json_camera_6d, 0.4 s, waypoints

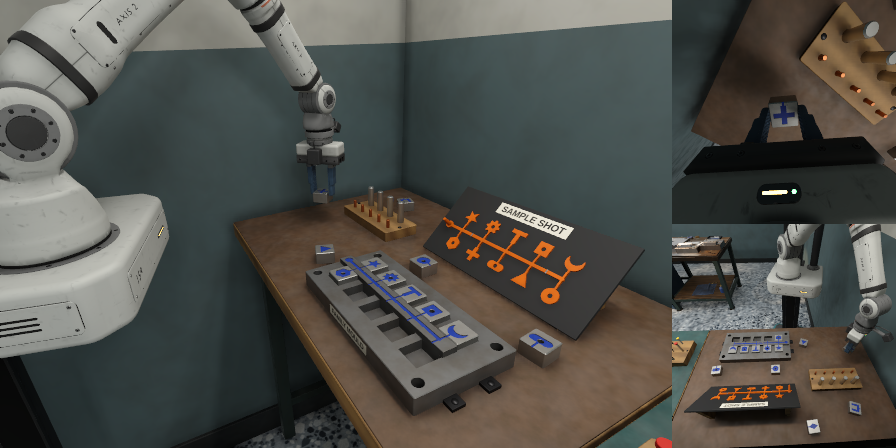R -34 -89 992, 4 91 41, 93 11 -35, 39. Base. Camera 400, -4 -92 -40
{"arm": {"position": [-0.034, -0.089, 0.992], "rotation": [0.365, -0.394, 0.844, 0.930, 0.110, -0.350], "gripper": 0.039}, "base": [0.000, 0.000, 0.000]}

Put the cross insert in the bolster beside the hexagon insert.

{"arm": {"position": [-0.006, -0.028, 0.843], "rotation": [0.628, -0.336, 0.701, 0.776, 0.218, -0.591], "gripper": 0.000}, "base": [0.000, 0.000, 0.001]}
